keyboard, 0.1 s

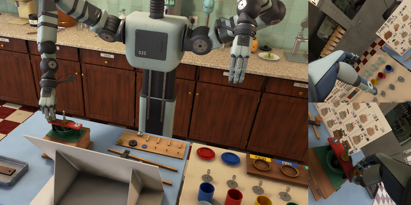R -371 614 898, 1 100 1, 5 1 -100, 17, tips 12 23 105, 20 52 105, 5 54 105, -9 36 47. L 261 330 763, 0 100 0, 25 0 97, 81, tips 13 10 103, 18 -89 104, 3 -89 105, -11 -90 102. Base. Camera 776, 3 51 86, 100 -6 0

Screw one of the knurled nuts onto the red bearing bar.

R> d1 r1 e9 x15
